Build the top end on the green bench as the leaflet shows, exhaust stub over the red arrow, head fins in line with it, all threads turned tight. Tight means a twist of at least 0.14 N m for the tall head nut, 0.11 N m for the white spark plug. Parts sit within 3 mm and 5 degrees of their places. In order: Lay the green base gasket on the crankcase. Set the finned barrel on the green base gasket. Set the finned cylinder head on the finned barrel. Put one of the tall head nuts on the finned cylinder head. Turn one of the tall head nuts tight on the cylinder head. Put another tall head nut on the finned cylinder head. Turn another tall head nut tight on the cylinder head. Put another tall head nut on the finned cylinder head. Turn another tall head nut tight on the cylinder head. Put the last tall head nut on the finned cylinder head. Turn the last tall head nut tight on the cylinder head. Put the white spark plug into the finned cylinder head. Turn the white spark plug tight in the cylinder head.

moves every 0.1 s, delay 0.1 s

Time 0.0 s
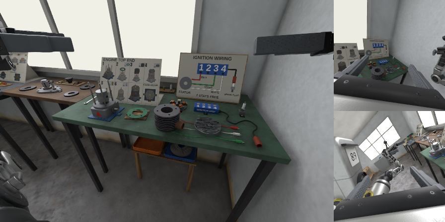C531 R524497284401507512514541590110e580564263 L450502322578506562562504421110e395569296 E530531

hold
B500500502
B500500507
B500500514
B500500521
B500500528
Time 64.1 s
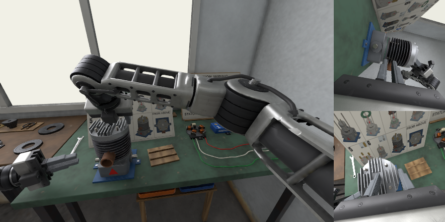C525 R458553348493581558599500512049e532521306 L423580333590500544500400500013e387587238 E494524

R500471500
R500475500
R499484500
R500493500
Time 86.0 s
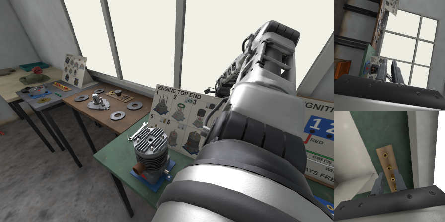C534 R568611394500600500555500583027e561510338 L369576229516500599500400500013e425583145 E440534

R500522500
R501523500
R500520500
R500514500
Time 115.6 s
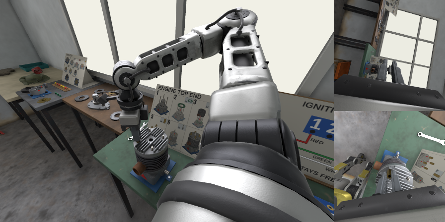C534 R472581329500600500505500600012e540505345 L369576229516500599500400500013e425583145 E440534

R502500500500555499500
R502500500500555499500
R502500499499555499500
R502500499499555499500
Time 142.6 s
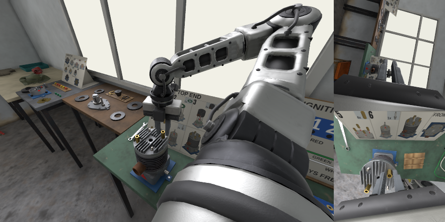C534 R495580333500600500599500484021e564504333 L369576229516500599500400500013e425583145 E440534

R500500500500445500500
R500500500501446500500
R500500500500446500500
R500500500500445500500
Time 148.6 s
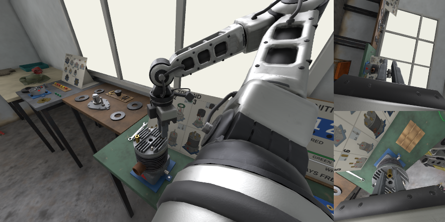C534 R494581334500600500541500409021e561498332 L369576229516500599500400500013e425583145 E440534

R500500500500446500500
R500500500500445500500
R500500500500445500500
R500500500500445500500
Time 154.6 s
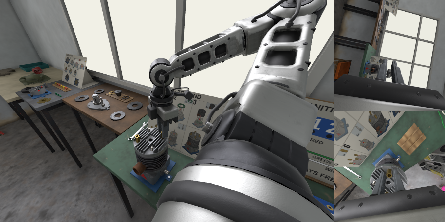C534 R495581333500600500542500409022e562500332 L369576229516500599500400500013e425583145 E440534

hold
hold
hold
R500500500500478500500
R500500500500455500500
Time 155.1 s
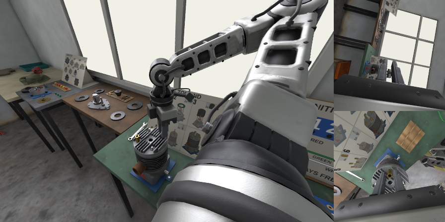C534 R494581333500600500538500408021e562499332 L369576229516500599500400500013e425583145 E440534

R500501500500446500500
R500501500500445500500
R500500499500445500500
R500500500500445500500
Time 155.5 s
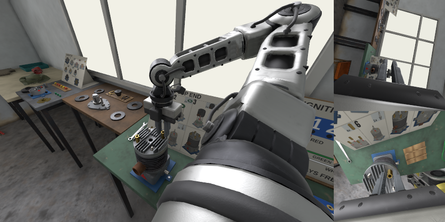C534 R494581333500600500590500456021e563504334 L369576229516500599500400500013e425583145 E440534

R500500500500445500500
R500500500500446500500
R500500500500446500500
R500500500500445500500
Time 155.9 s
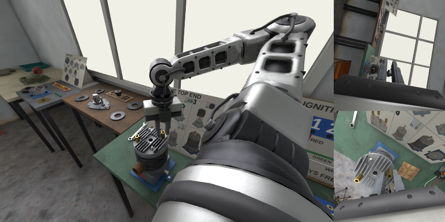C534 R494581333500600500594500534021e564508335 L369576229516500599500400500013e425583145 E440534

R500500500500445500500
R500500500500445500500
R501500500500445500500
R500500500500445500500
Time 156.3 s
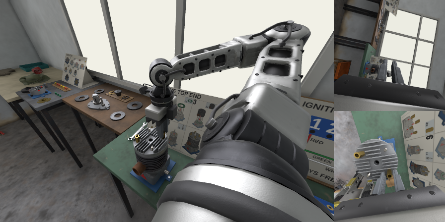C534 R494581333500600500541500591021e565511336 L369576229516500599500400500013e425583145 E440534

R500500500500446500500
R500500500500446500500
R500500500500445500500
R500500500500445500500
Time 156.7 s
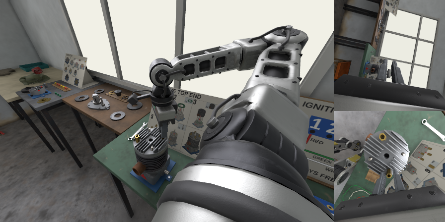C534 R495581333501600500463500593021e565514336 L369576229516500599500400500013e425583145 E440534

R500500500500445500500
R500500500500445500500
R500500500500445500500
R500500500500445500500
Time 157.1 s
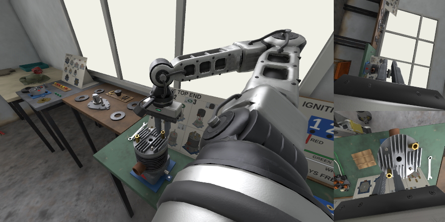C534 R495581333500600500407500537021e566515337 L369576229516500599500400500013e425583145 E440534

R500500500500446500500
R500500500500446500500
R500500500500445500500
R500500500500449500500
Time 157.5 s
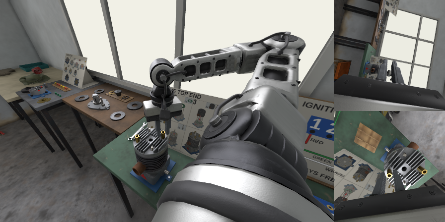C534 R495581333500600500409500459021e566516337 L369576229516500599500400500013e425583145 E440534

R500500500500468500500
R500500500500488499500
hold
R500501500500500500487
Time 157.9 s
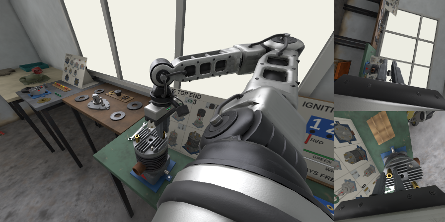C534 R494581333500600500439500421021e566517337 L369576229516500599500400500013e425583145 E440534

hold
hold
hold
R500500500500504500495
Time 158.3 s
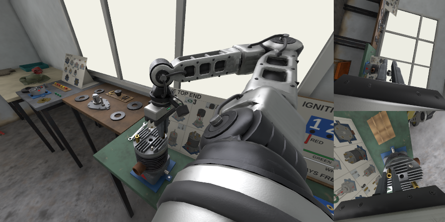C534 R494581333500600500439500421012e566517337 L369576229516500599500400500013e425583145 E440534

R500500500500522500504
R500500500500542500500
R500500500500553500500
R500500500500555500500
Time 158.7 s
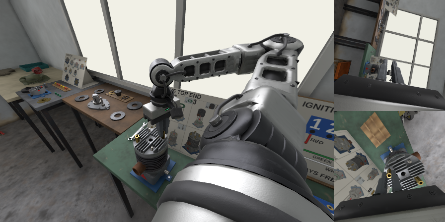C534 R494581333500600500418500443012e566517337 L369576229516500599500400500013e425583145 E440534

R500500500500555500500
R500500500500555500500
R500500500500555500500
R500500500500554500500e500499500
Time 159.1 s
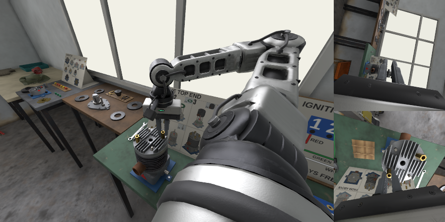C534 R495581333500600500402500520012e566515337 L369576229516500599500400500013e425583145 E440534

R500500500500554500500
R499500500500555500500
R499500500500555500500
R499500500500555500500
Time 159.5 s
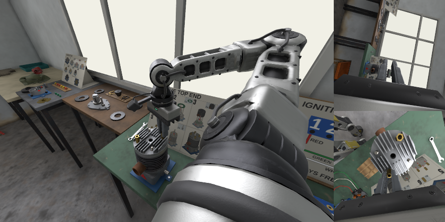C534 R495581333501600500447500585012e565514337 L369576229516500599500400500013e425583145 E440534

R499500500500555500500
R499500500500555500500
R499500501500555500500
R499500501501555500500
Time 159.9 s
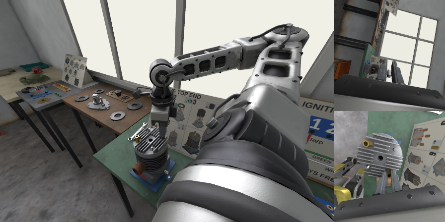C534 R495581333501600500524500597012e565512336 L369576229516500599500400500013e425583145 E440534

R499500501501555500500
R499500501501554500500
R499500501500554500500
R499500501500555500500
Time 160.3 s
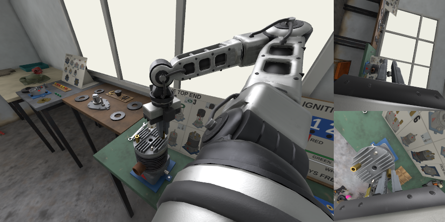C534 R495581333500600500587500550012e564509335 L369576229516500599500400500013e425583145 E440534

R500500501501555500500
R500500501501555500500
R500500501500555500500
R500500501500555500500
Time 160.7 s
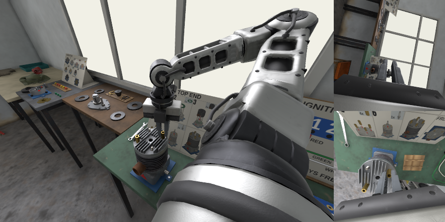C534 R495581333500600500596500472012e564505334 L369576229516500599500400500013e425583145 E440534

R500500501500555500500e497491497
R500500501500551500510
R500500501500532500509
R500500500500512500500
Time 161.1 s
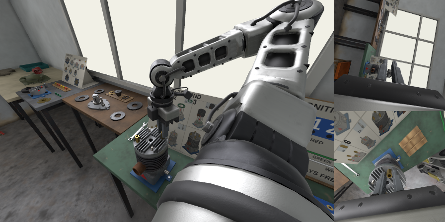C534 R494581333500600500548500412022e562501333 L369576229516500599500400500013e425583145 E440534

hold
hold
hold
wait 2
R500500500500478500500
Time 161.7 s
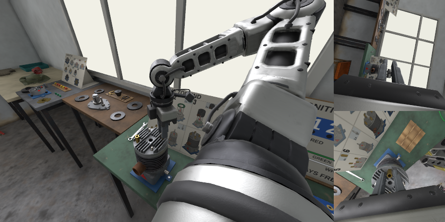C534 R494581333500600500538500408021e562500332 L369576229516500599500400500013e425583145 E440534

R500500500500455500500
R501501500500446500500
R501501500500446500500
R500500500500445500500
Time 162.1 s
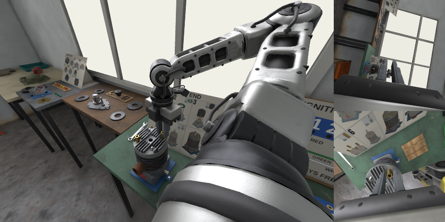C534 R495581333500600500579500439021e563504333 L369576229516500599500400500013e425583145 E440534

R500500500501445500500
R500500500501445500500
R500500500500445500500
R500500500500445499500
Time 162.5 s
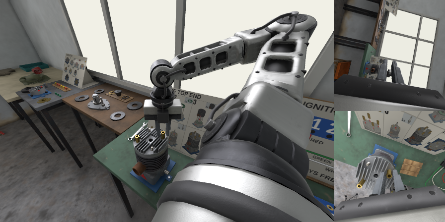C534 R495581333500600500599500514021e564508335 L369576229516500599500400500013e425583145 E440534

R500500500500446500500
R500500500500446500500
R500500500500445500500
R500500500500445500500
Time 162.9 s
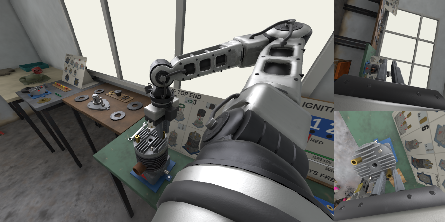C534 R495581333500600500558500581021e565511336 L369576229516500599500400500013e425583145 E440534

R500500500500445500500
R500500500500445500500
R500500500500445500500
R500500500500446500500
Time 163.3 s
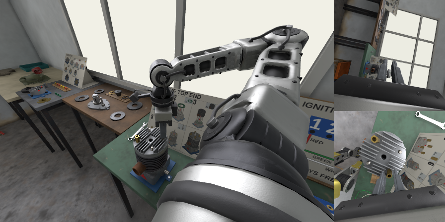C534 R495581333500600500481500598021e565513336 L369576229516500599500400500013e425583145 E440534

R500500500500446500500
R500500500500445500500
R500500500500445500500
R500500500500445500500
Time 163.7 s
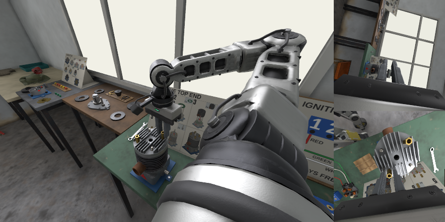C534 R495581333500600500416500555021e566515337 L369576229516500599500400500013e425583145 E440534

R500500500500445500500
R500500500500445500500
R500500500500445500500
R500500500500446500500
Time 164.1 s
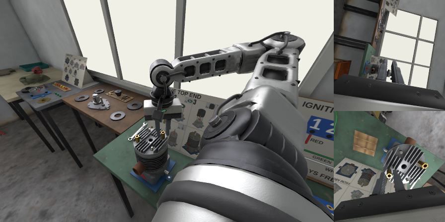C534 R495581333500600500403500477021e566516337 L369576229516500599500400500013e425583145 E440534

R500500500500449500500
R500500500500468500500
R500500500500488500500
hold
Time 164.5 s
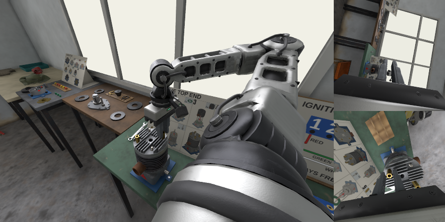C534 R495581333500600500438500422021e566517337 L369576229516500599500400500013e425583145 E440534

R500500500500500500479
hold
hold
hold
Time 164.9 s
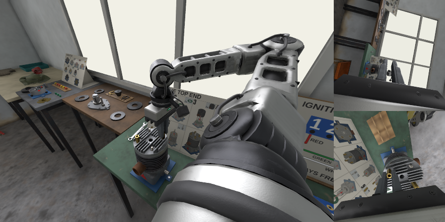C534 R494581333500600500439500420012e566517337 L369576229516500599500400500013e425583145 E440534

R500500500500504500500
R500500500500522500500
R500500500500541500500
R500500500500550500500
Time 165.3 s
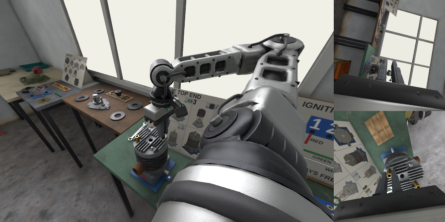C534 R494581333500600500429500429012e566517337 L369576229516500599500400500013e425583145 E440534

R500500500500552500500
R500500500500553500500
R500500500500553500500e501500500
R500500500500553500500
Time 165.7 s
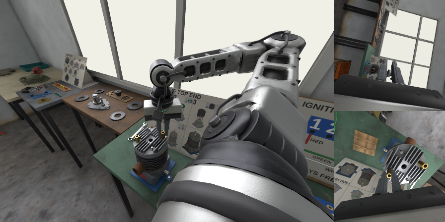C534 R495581333500600500400500497012e566516337 L369576229516500599500400500013e425583145 E440534

R500500500500553500500
R500500500500553500500
R500500500500552500500
R500500500500552500500
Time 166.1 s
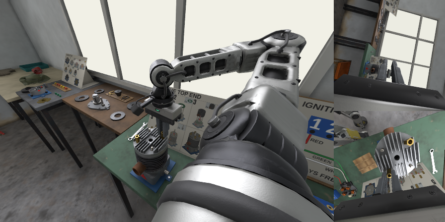C534 R495581333500600500427500568012e566515337 L369576229516500599500400500013e425583145 E440534

R500500500500553500500
R500500500500553500500
R500500500500553500500
R500500500500553500500
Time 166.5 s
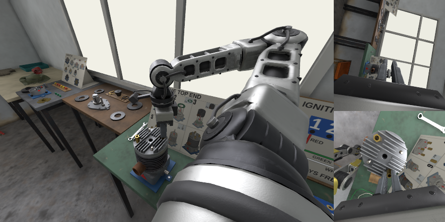C534 R495581333500600500495500600012e565513336 L369576229516500599500400500013e425583145 E440534

R500500501500553500500
R500500501500552500500
R500500501500552500500
R500500501500553500500
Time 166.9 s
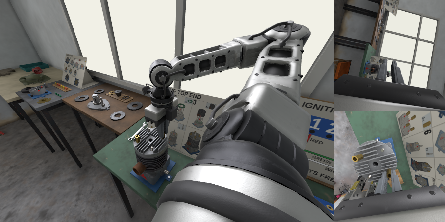C534 R495581333500600500566500575012e565511336 L369576229516500599500400500013e425583145 E440534

R500500501500553500500
R500500501500553500500
R500500501500553500500
R500500501500551500500
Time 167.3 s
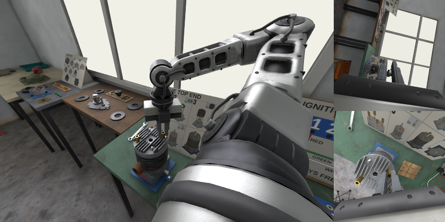C534 R495581333500600500600500507012e564508335 L369576229516500599500400500013e425583145 E440534

R500500501500549500500
R500500501500548500500e498494498
R500500501500546500500
R500500500500530500500
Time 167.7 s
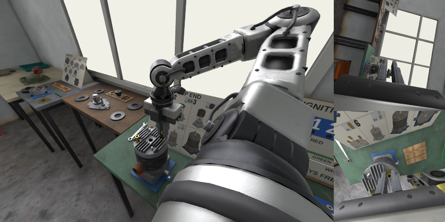C534 R495581333500600500580500440013e563504334 L369576229516500599500400500013e425583145 E440534

R499500500500512500500
hold
R499500500500501500500
hold
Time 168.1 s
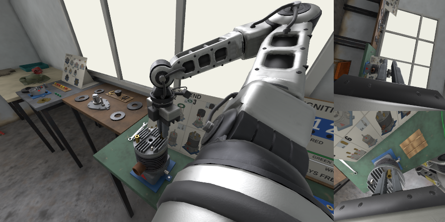C534 R495581333500600500562500422014e563503333 L369576229516500599500400500013e425583145 E440534

R499500500500501500513
hold
R500501500500500500500
hold
R501498500
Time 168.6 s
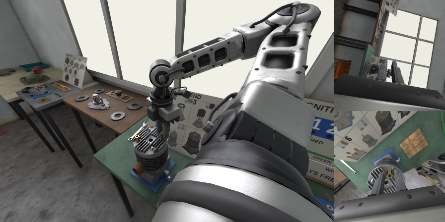C534 R494582333500600500561500421027e563503334 L369576229516500599500400500013e425583145 E440534

R500490500
R500482500
R501478503501498500500
R503477510503495501500
